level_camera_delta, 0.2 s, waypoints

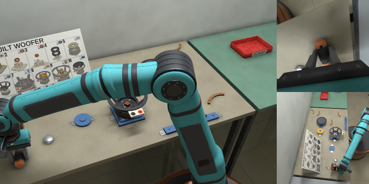R -412 886 630, 0 100 0, -95 0 -30, 38. Camera 901, 2 66 75, 100 -3 0

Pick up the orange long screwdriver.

R500500500500500500462
